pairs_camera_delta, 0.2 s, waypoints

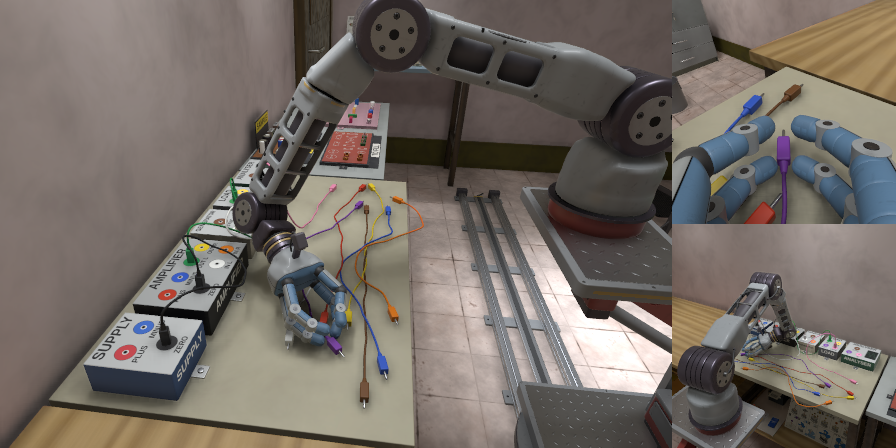R -12 164 691, 51 73 -46, -83 26 -49, 12, tips 18 -14 147, 18 14 146, -18 14 146, -18 -14 147. Base. Camera 514, 2 -87 -49

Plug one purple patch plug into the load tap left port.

position x=+0 y=+3 z=+2 rotation rx=+0.0 ry=+0.0 rz=+0.1 grip=+1 thumb thumb_x=+0 thumb_y=+0 thumb_z=-1 index index_x=+0 index_y=+0 index_z=+0 middle middle_x=+0 middle_y=+0 middle_z=+0 ring ring_x=+0 ring_y=+0 ring_z=+0 | base forward=+0 left=+0 turn_left=+0.0
